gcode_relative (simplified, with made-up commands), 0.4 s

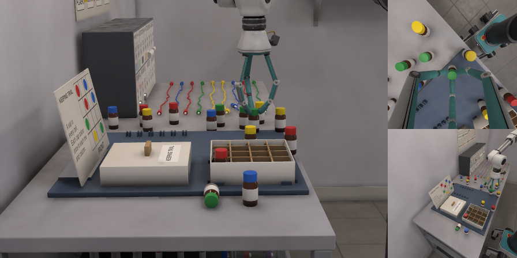R 404 -125 73, 0 0 -100, -32 95 0, 21, tips 0 -17 199, 14 8 199, -14 8 199. Base. Camera 412 1347 403, 10 -96 -25, -100 -9 -2

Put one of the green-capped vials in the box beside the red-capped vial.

G91 G1 X0.2 Y0.8 Z9.1 A0.0 B0.0 C0.0 S5.0
M100 (thumb) 0.0 6.8 -2.7
M100 (index) -8.6 -4.9 -4.0
M100 (middle) 8.7 -4.7 -4.0
